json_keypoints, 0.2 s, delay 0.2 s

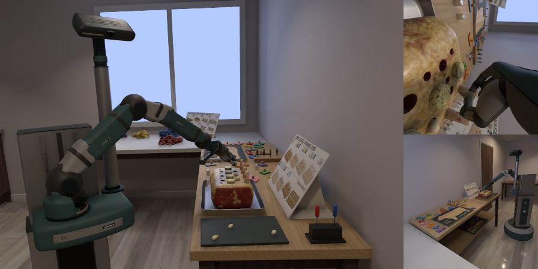R -14 756 153, 46 61 -65, -79 62 2, 3, tips 18 33 107, 18 58 108, 6 44 67. Base. Camera 1061 -60 559, -85 49 -19, 51 86 -3
{"arm": {"points": [-69.1, 683.2, 230.6, -5.2, 749.1, 152.4, -23.6, 763.5, 153.0], "thumb": [18.1, 32.8, 107.0], "index": [18.3, 58.2, 107.6], "middle": [6.5, 44.3, 66.6]}, "base": [0.0, 0.0, 0.000]}

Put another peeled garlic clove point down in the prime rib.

{"arm": {"points": [-69.2, 683.1, 222.5, -6.5, 750.0, 144.3, -22.4, 762.4, 144.9], "thumb": [18.2, 35.3, 106.1], "index": [18.3, 56.2, 106.6], "middle": [6.5, 44.3, 67.5]}}
